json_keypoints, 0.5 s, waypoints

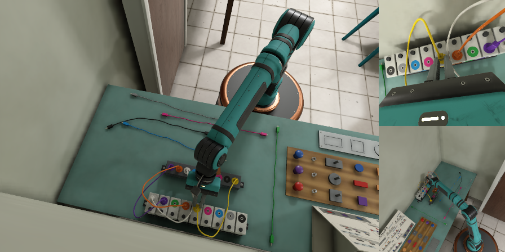R 939 69 136, 56 23 -80, 38 -92 0, 12. Camera 1043 87 1002, -35 -23 -91, -59 81 2
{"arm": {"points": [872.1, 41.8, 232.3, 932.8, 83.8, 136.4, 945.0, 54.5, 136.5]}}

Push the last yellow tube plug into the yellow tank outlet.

{"arm": {"points": [872.2, 41.5, 219.5, 935.9, 78.9, 124.4, 943.6, 60.5, 124.4]}}
